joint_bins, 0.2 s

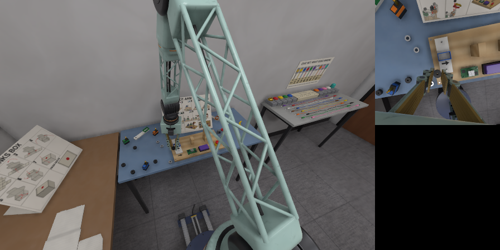R joints -7 42 122 3 16 -157, 668 88 90, 0 1 -100, -32 -95 -1, 26. Torso joints 149. Base. Camera 60 184 826, 71 -23 -66, -31 -95 0

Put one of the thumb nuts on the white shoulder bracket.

136 131 132 124 122 99 0 128 128 128 128
